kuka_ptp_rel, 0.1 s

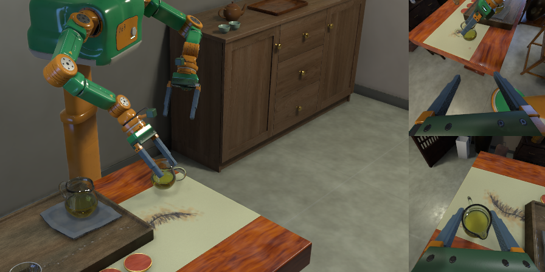R joints 58 72 -105 110 -2 -42 -80, 419 -293 90, 70 -7 -71, -9 -100 0, 62. L joints 50 37 -76 110 -114 46 -15, 337 -42 139, 13 -68 -72, -98 -17 -1, 80. Torso joints 858. Camera 1130 -1630 1002, -36 81 -47, 91 41 1

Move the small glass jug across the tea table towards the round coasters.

R: PTP_REL {A1 -0.21, A2 -1.79, A3 0.76, A4 -0.26, A5 1.70, A6 -4.18, A7 1.66}
R: GRIP(52.2)
